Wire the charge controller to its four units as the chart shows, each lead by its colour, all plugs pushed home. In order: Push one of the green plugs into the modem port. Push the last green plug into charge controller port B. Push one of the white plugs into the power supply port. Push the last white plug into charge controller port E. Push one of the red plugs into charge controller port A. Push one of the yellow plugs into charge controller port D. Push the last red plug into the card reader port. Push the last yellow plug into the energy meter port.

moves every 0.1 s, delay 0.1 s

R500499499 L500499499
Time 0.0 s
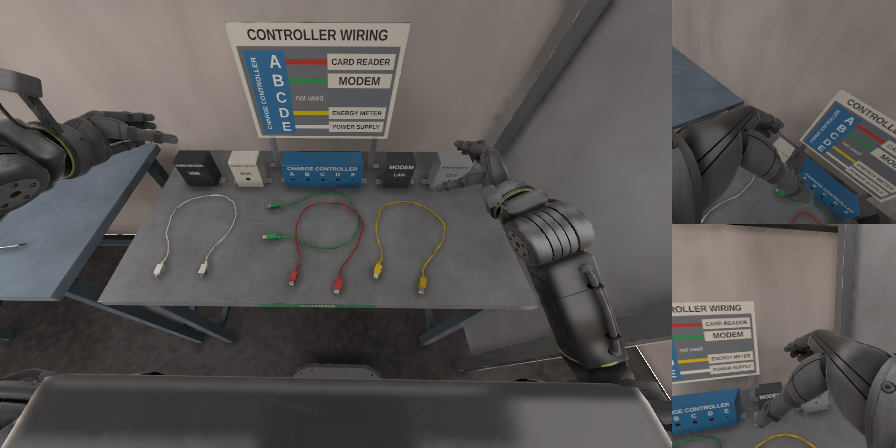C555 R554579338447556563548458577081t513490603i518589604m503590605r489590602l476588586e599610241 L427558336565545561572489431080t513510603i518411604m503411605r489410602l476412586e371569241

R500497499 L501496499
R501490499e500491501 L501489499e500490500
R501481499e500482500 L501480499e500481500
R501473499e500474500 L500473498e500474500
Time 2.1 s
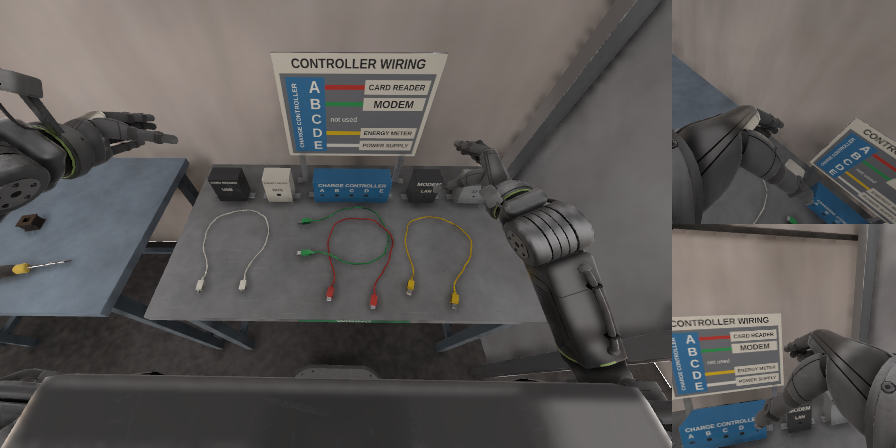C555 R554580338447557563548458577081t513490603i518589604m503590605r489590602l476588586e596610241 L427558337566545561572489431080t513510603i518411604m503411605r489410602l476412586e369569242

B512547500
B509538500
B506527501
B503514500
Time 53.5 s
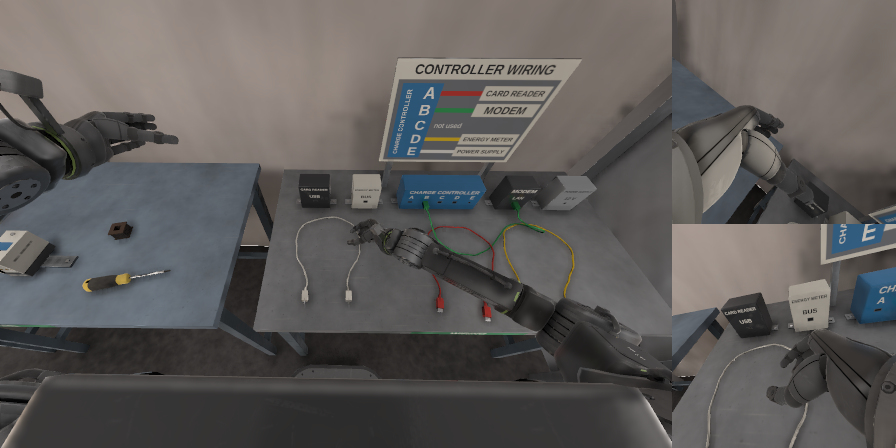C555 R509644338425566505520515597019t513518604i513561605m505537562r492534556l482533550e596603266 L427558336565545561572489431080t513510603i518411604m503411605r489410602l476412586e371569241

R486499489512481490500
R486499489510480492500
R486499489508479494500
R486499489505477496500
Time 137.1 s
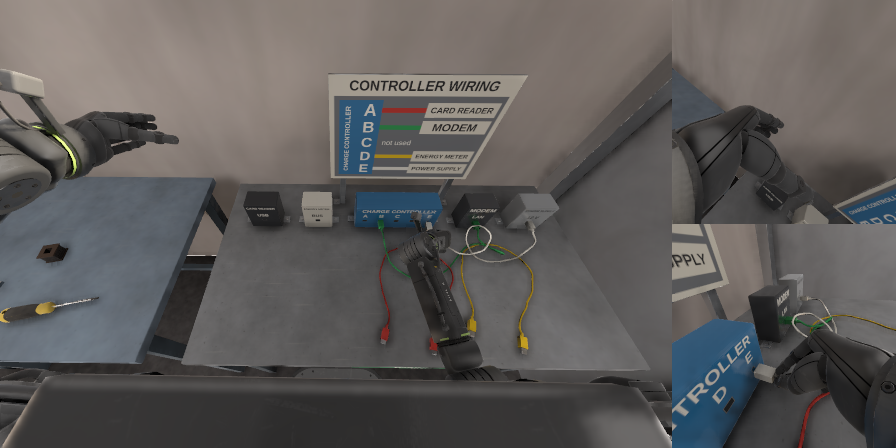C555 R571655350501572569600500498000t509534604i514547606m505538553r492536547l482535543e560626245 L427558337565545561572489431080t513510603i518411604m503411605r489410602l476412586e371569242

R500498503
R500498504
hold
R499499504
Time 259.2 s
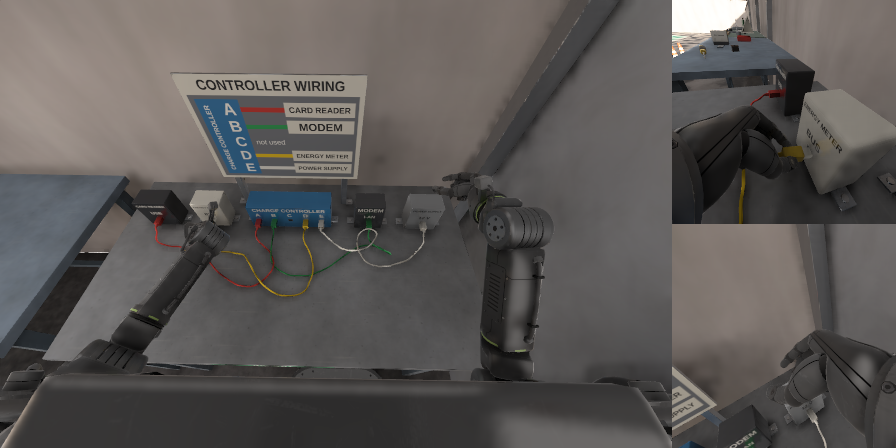C555 R560600347440553560571500570018t513518605i512561605m505536562r491534555l482532550e569624244 L400654356501574567600496502005t511474604i514451605m506462552r491464547l482465542e405613254

L501499506500498498500t507475490i504524488
L501499506501498498500t505474490i504525488
L501500505
hold
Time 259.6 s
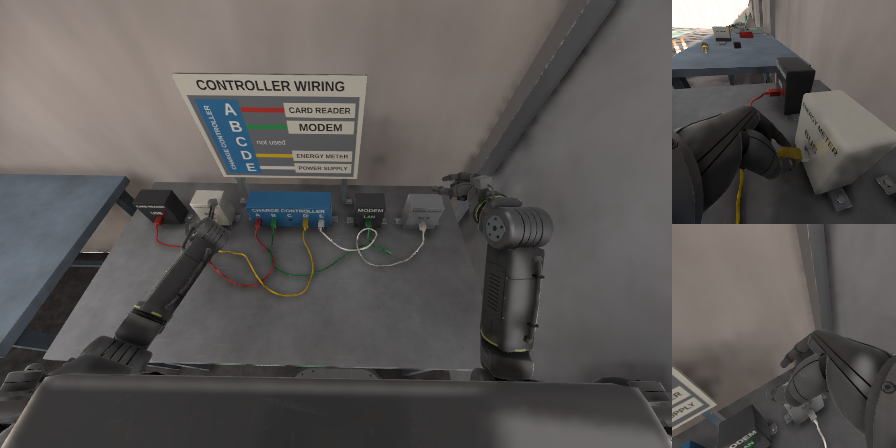C555 R560600347440553560571500570018t513518605i512561605m505536562r491534555l482532550e569624245 L400653357502574567600494504004t508473604i513451606m506462552r491464547l482465542e406614256

hold
hold
L500501500500502502500
L499501496500504504500
L499501493
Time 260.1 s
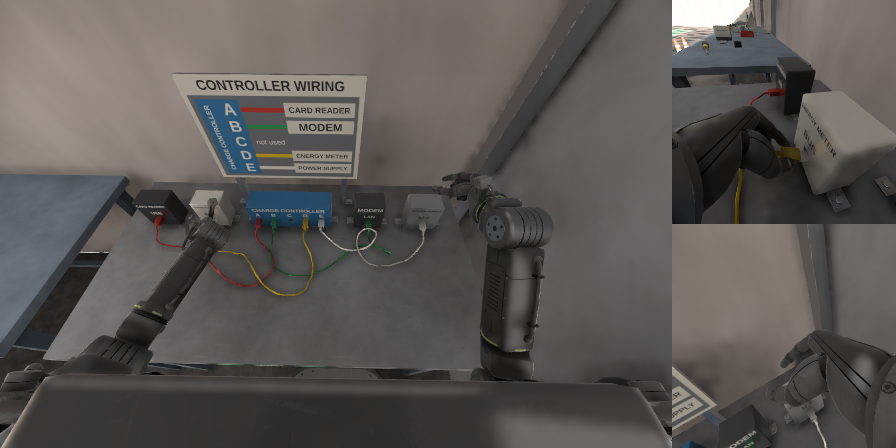C555 R560600347440553560571500570018t513518605i512561605m505536562r491534555l482532550e569624245 L400653357501574567600495504004t507473604i513450606m506462552r491464547l482465542e406613255

L499500491
L499499490
L499498490
hold
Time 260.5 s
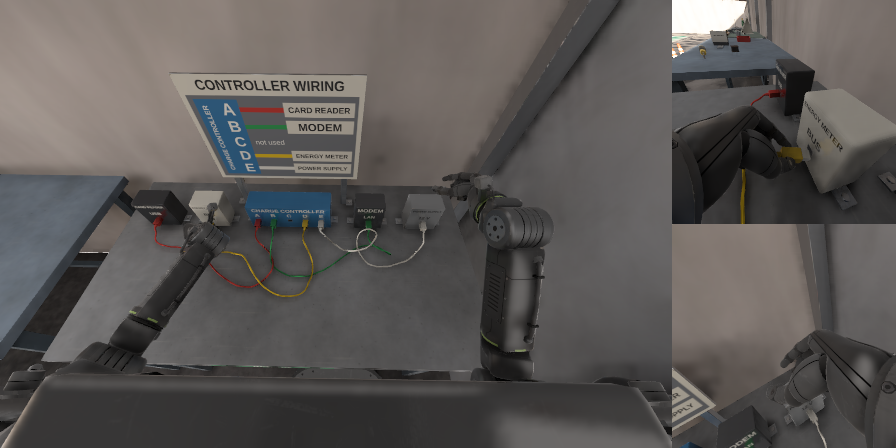C555 R560600346440553560571500570018t513518605i512561605m505536562r491534555l482532550e569624244 L399654354501574567600497501005t508473604i513451606m506462552r491464547l482465542e404613251

L500499497
hold
hold
hold
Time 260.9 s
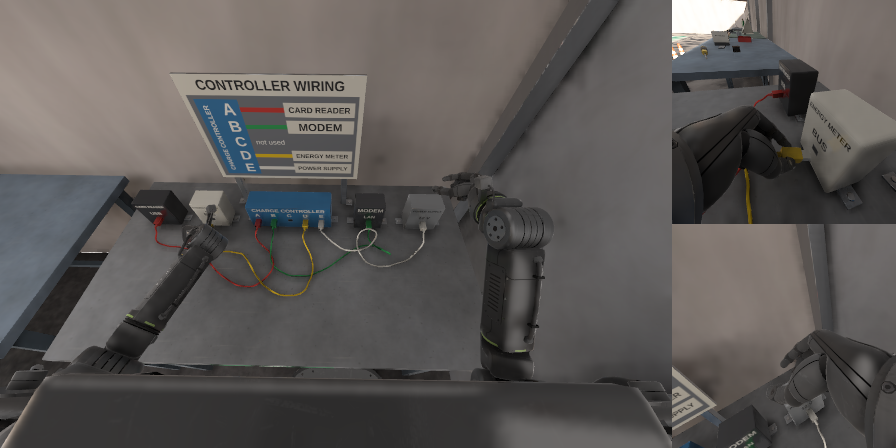C555 R560600347440553560571500570018t513518605i512561605m505536562r491534555l482532550e569624244 L399653353501574567600497501005t508473604i513451606m506462552r491464547l482465542e404613251

hold
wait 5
L500499499502498498500
L500500499505496495500
L500500499507493493500
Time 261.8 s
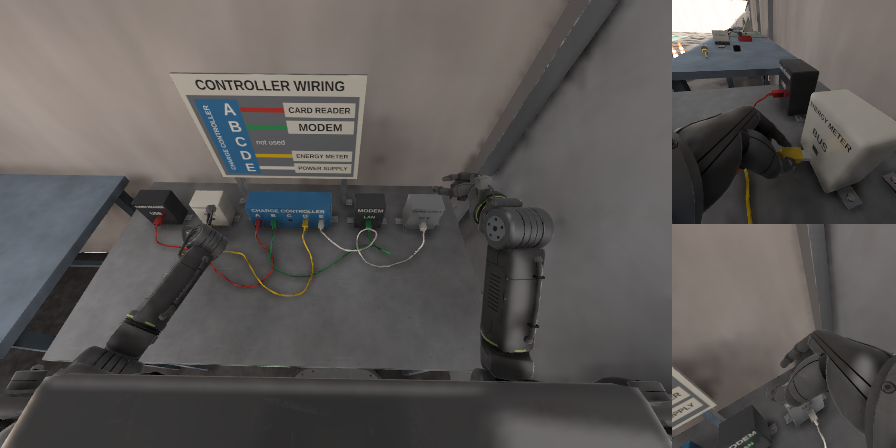C555 R560600347440553560571500570018t513518605i512561605m505536562r491534555l482532550e569624244 L399653353502573569600495503005t508473604i513451606m506462552r491464547l482465542e405614251

L501501499509491491500
L500500500510490491500
L500500500510490491500e508505499
L501500500508492493500
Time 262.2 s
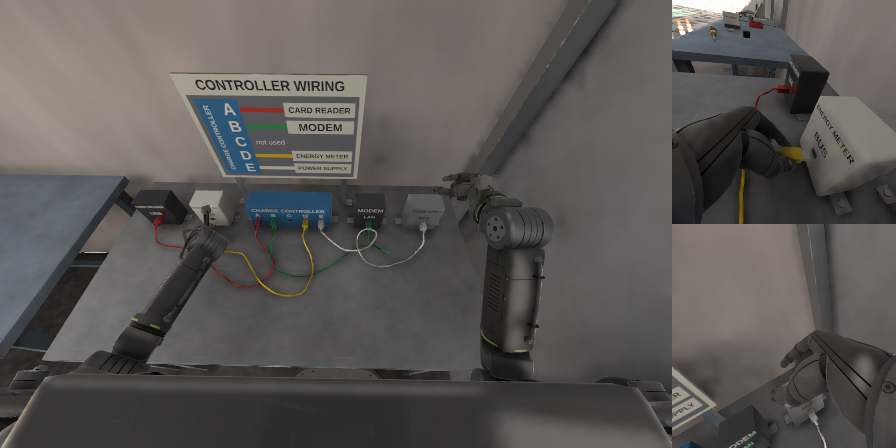C555 R560600347440553560571500570018t513518605i512561605m505536562r491534555l482532550e569624244 L399654354501565576598484512005t508473604i513451606m506462552r491464547l482465542e407616250

L501500500505495495500
L501500500
hold
hold
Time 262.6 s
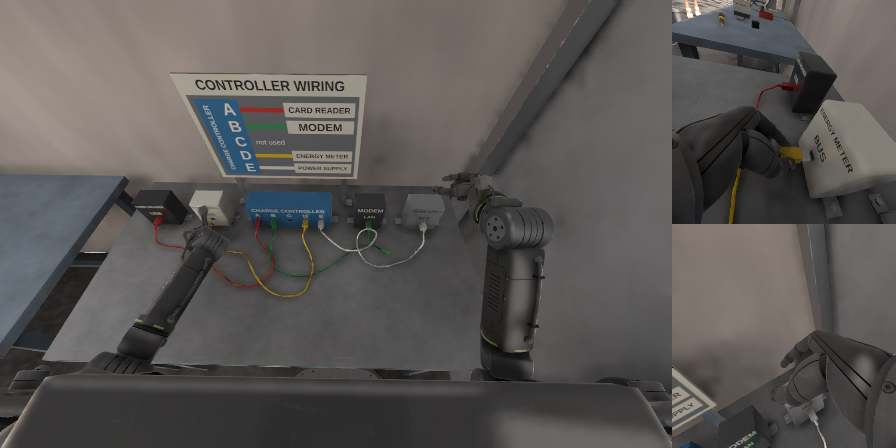C555 R560600347440553560571500570018t513518605i512561605m505536562r491534555l482532550e569624244 L399654354501562578597479515005t508473604i513451606m506462552r491464547l482465542e408616250

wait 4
L500498501498497502500e510504506
L501498503495495503500e518508510
L501498504e520508511
L501499503497497502500e517507508
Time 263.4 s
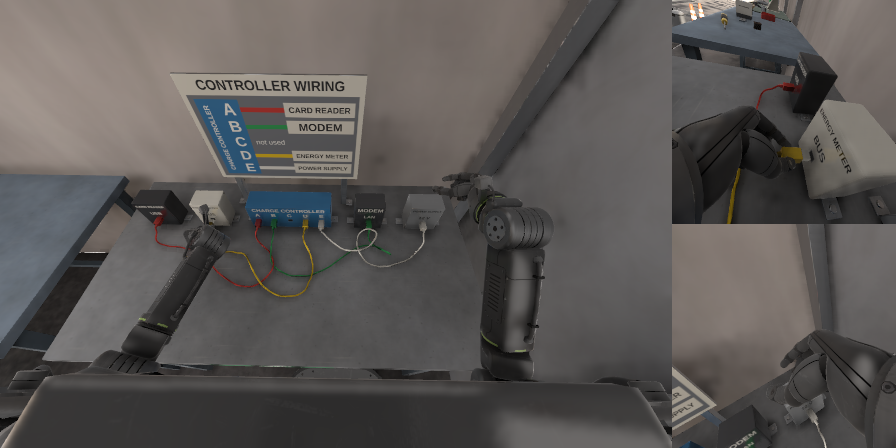C555 R560600347440553560571500570018t513518605i512561605m505536562r491534555l482532550e569624244 L399653355497564577596482519005t508473604i513451606m506462552r491464547l482465542e412618252

L501499502
L500499502e512505503
L501499501
L502500501
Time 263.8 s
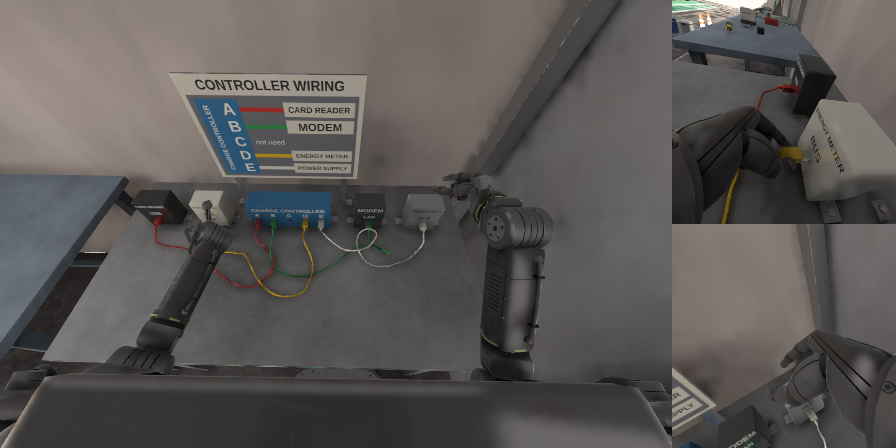C555 R560600347440553560571500570018t513518605i512561605m505536562r491534555l482532550e569624244 L399653356495566575596483521005t508473604i513451606m506462552r491464547l482465542e416619253

L502499501
L503499501500499499500
L502499503500498498500
L501499505501497497500
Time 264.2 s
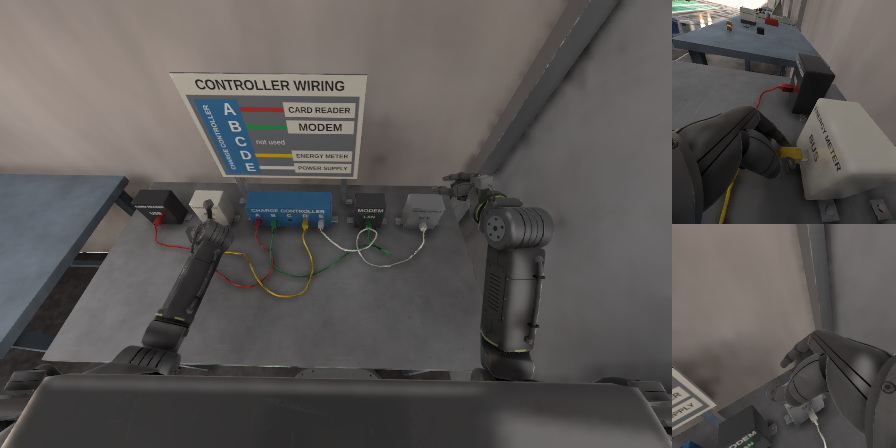C555 R560600347440553560571500570018t513518605i512561605m505536562r491534555l482532550e569624244 L400653356495566575596483521004t508473604i513450606m506462552r491464547l482465542e417620254

L501500505
L501500504501498498500
hold
L501500503500500499500
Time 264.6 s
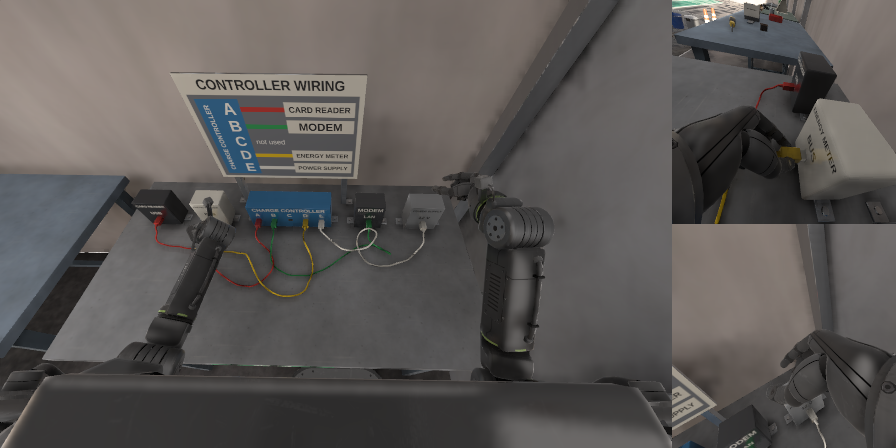C555 R560600347440553560571500570018t513518605i512561605m505536562r491534555l482532550e569624245 L400653357494565576595480524004t507473604i513450606m506462552r491464547l482465542e418620255

hold
hold
hold
L501498502t509468485i507533481
L501498503t509467483i507534479
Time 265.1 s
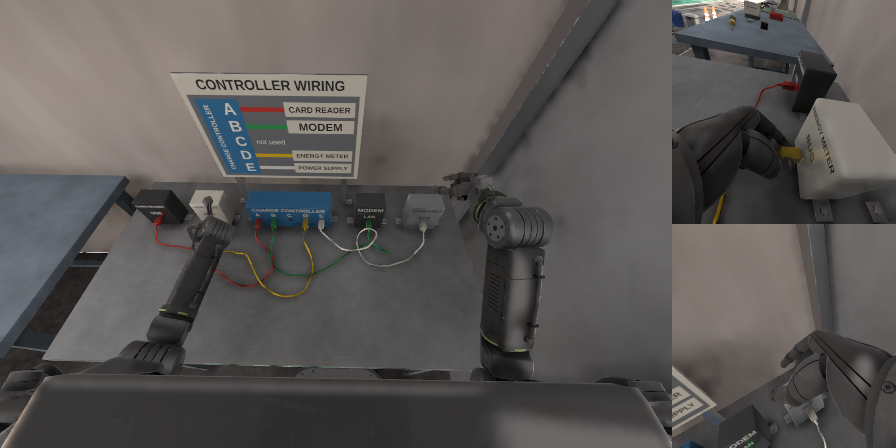C555 R560600347440553560571500570018t513518605i512561605m505536562r491534555l482532550e569624245 L400653358495566575595480524004t507473604i513450606m506462552r491464547l482465542e418620256

L502498504i507535479
L502498505t510467483
L502500505
L502501506
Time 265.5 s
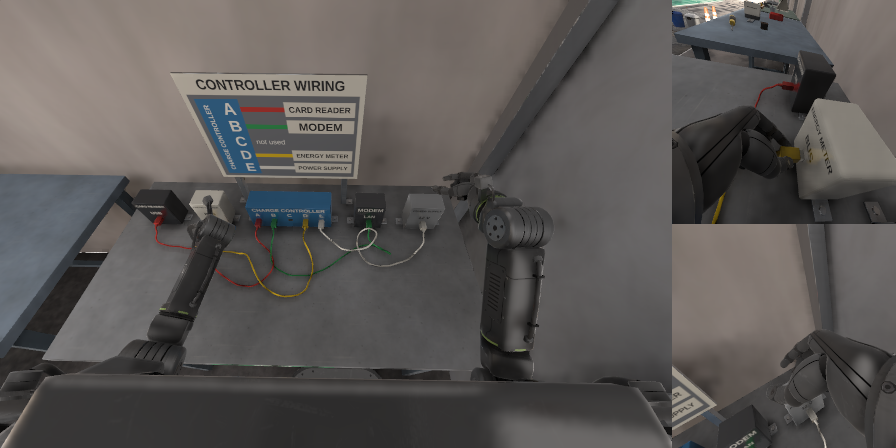C555 R560600347440553560571500570018t513518605i512561605m505536562r491534555l482532550e569624245 L400653358495566575595480524003t506471603i514450606m506462552r491464547l482465542e419619257

L503501506
hold
L503500506
L502499506
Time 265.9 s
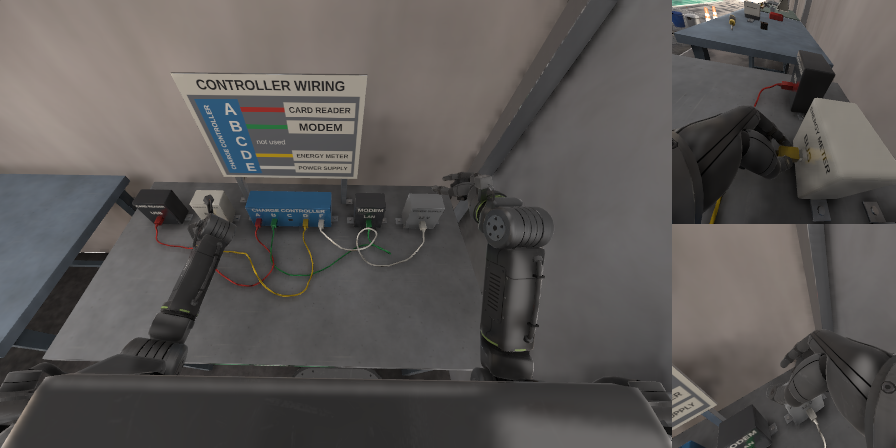C555 R560600347440553560571500570018t513518605i512561605m505536562r491534555l482532550e569624245 L400653359495566575595480524002t505470603i514449606m506462552r491464547l482465542e419619257

hold
hold
hold
L503500505507501500500t512467483i508538476
L503500505513501500500i508539476
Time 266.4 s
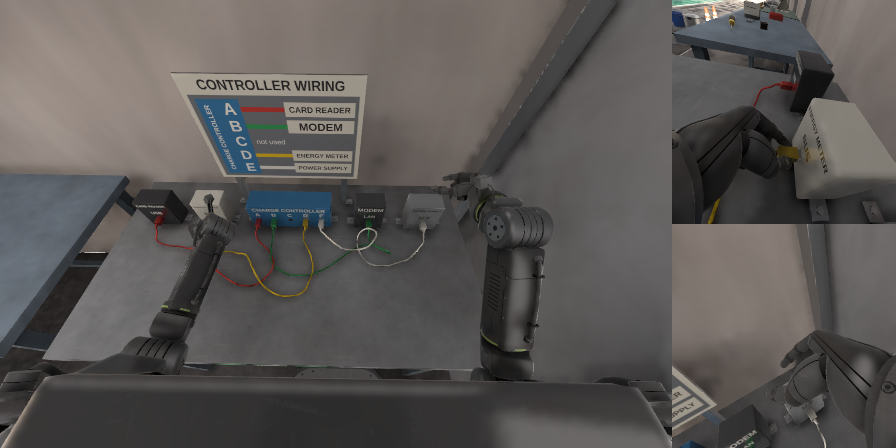C555 R560600347440553560571500570018t513518605i512561605m505536562r491534555l482532550e569624245 L400653359495566575595480524002t505470602i514449606m506462552r491464547l482465542e419620257

L504501505517501500500
L504501505519500500500
L504501505520500499500
L504501506519501499500e516507490
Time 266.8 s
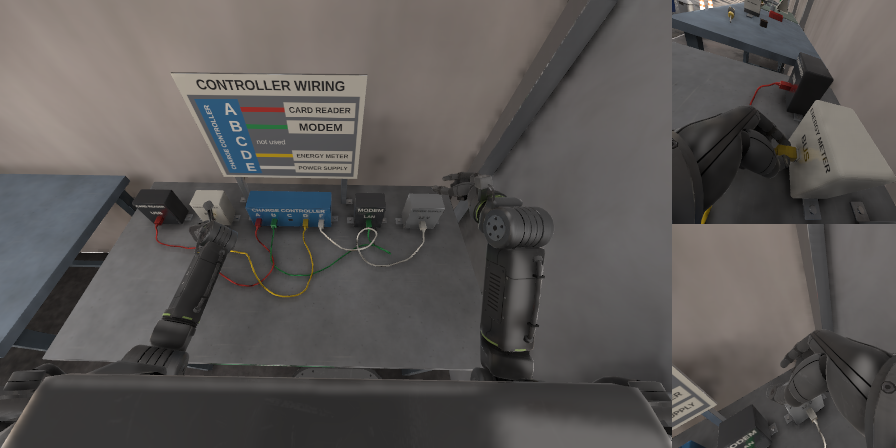C555 R560600347440553560571500570018t513518605i512561605m505536562r491534555l482532550e569624245 L401653360494552585595476521000t504467602i513447607m506462552r491464547l482465542e421621253

L504501506514501500500
L503499504509501500500t513469483i509542474
hold
hold
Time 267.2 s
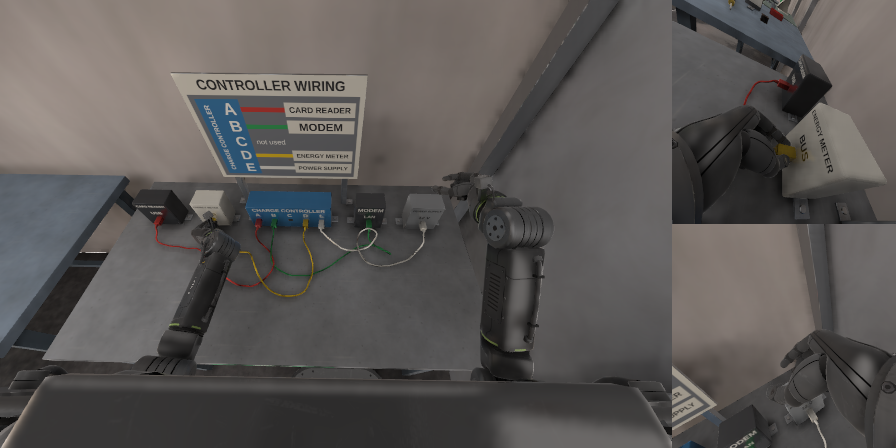C555 R560600347440553560571500570018t513518605i512561605m505536562r491534555l482532550e569624245 L401653360495540592595472517000t504466602i513446607m506462552r491464547l482465542e424623250

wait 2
L503498504
L503498505e508502503
Le511502504
L503498506
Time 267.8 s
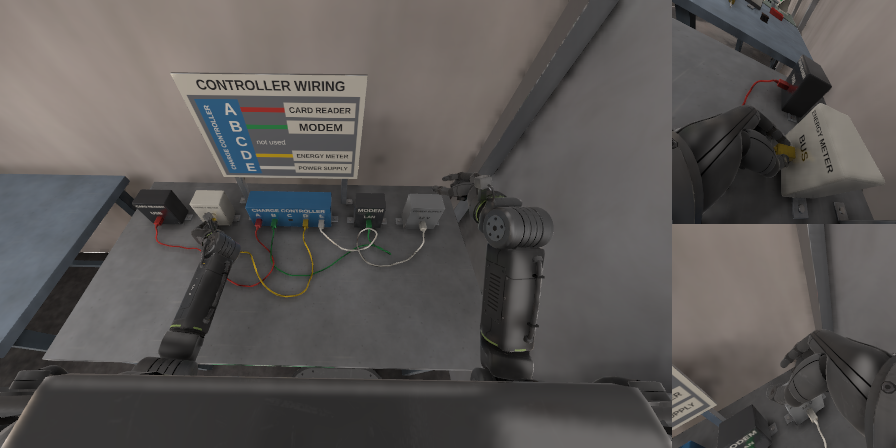C555 R560600347440553560571500570018t513518605i512561605m505536562r491534555l482532550e569624245 L401653360495539592595472517000t503466602i513446607m506462552r491464547l482465542e426623250

L503498506
hold
hold
L503498505t513473486i508541477
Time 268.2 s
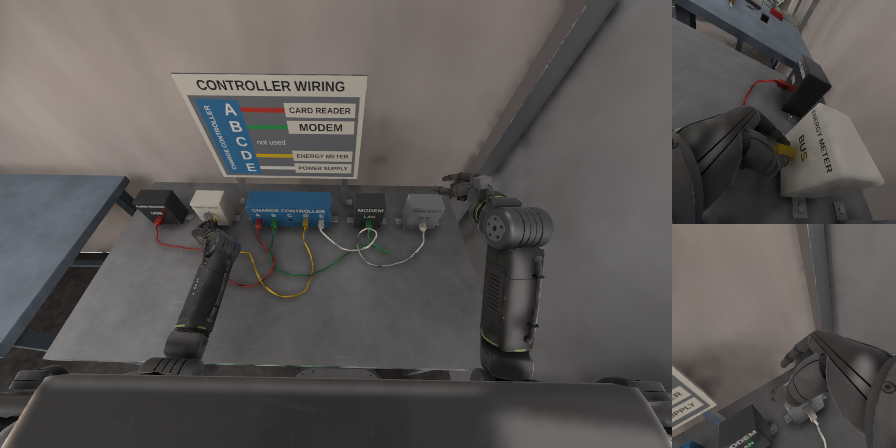C555 R560600347440553560571500570018t513518605i512561605m505536562r491534555l482532550e569624245 L401653361495539592595472517000t503466601i513446607m506462552r491464547l482465542e427624251

L502498503t511480491i506534484e504501501
L501498501t511484495i505530488e506502499
L501498499t511488496i504526490e507503497
L501498498t510489497i503524492
L501497498t510490498i503522493
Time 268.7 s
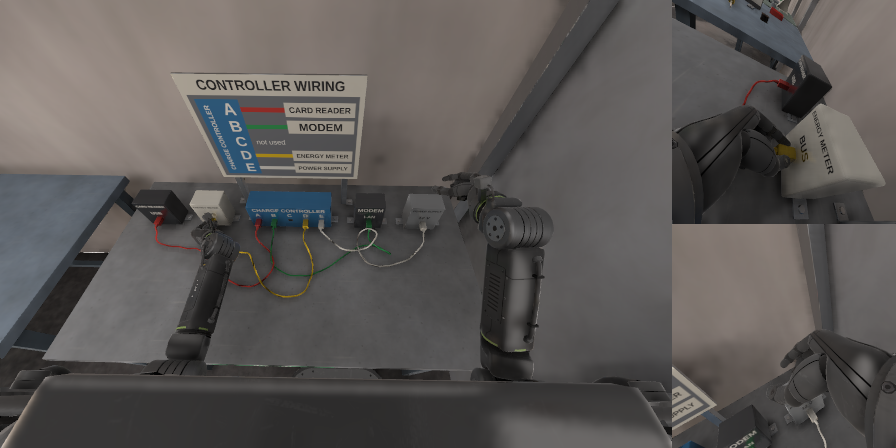C555 R560600347440553560571500570018t513518605i512561605m505536562r491534555l482532550e569624244 L401653359495539592595472517001t504468602i516447607m506462552r491464547l482465542e429624249

Lt509492498i500520493
L499498498t507495499i497502499
hold
Lt505505502i498490504m500501502r500501501l500500502
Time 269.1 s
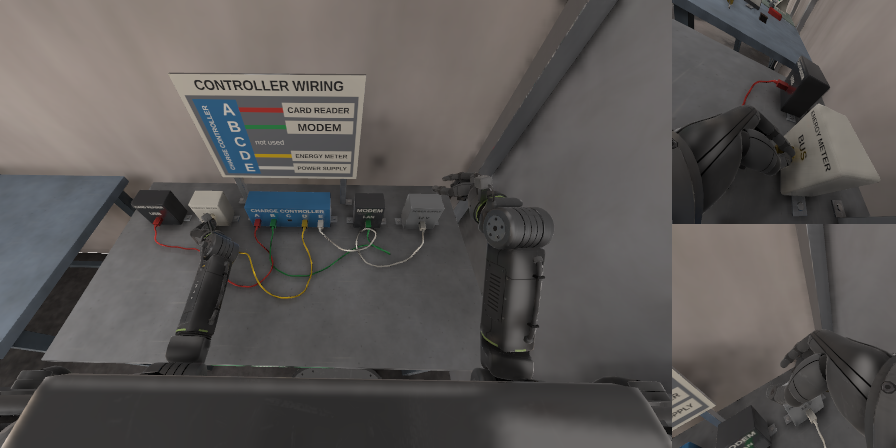C555 R560600347440553560571500570018t513518605i512561605m505536562r491534555l482532550e568624244 L401653359496538592595472516000t508466603i516464602m506462552r491464547l482465542e428624248

Li499495503m499502510r501502508l501502508
hold
Li500501500
Lt501499500
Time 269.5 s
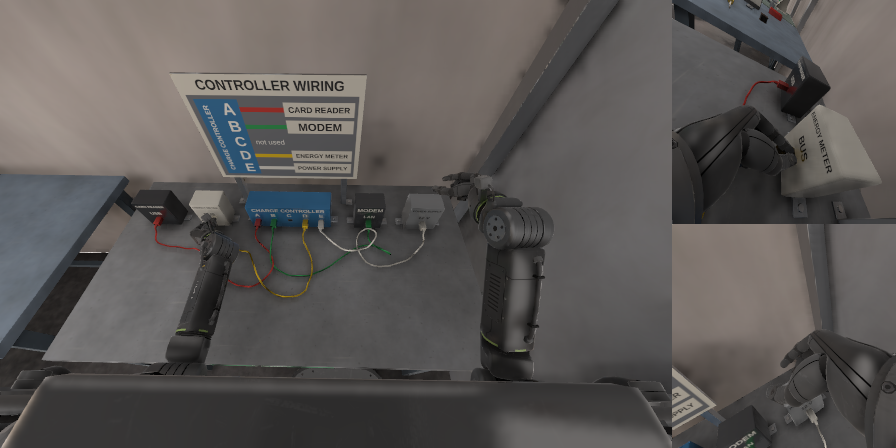C555 R560600347440553560571500570018t513518605i512561605m505536562r491534555l482532550e568624244 L401653359496538592595472516000t512471605i515459605m505464562r492466555l482467550e428624248

L500499499t501498500i500499500
L500497499t500502500i499493501
L500492497t500508500i498485501
L500483493t500512500i498482501
L500474489500502501500
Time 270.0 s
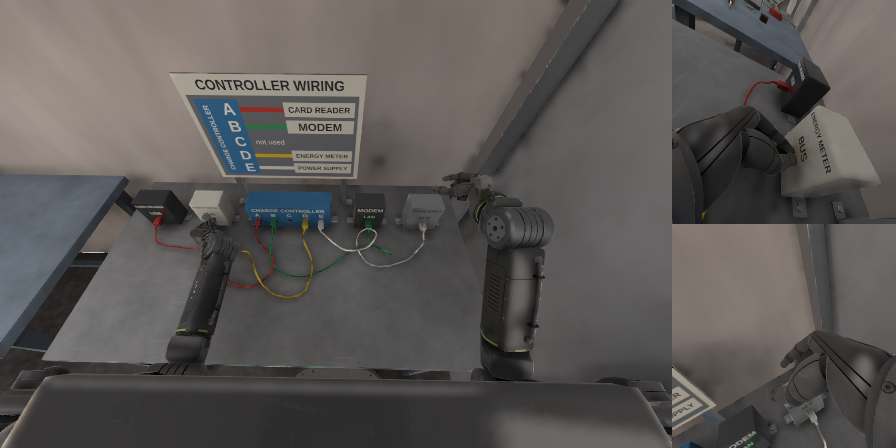C555 R560600347440553560571500570018t513518605i512561605m505536562r491534555l482532550e568624244 L401651359495538592595472516004t513474605i513451606m505464562r492466555l483467550e428624247

L502467484499507502500
L505463482498513504500e473494475
L510464483498518506500e465490474
L514466486497521507500i500499499
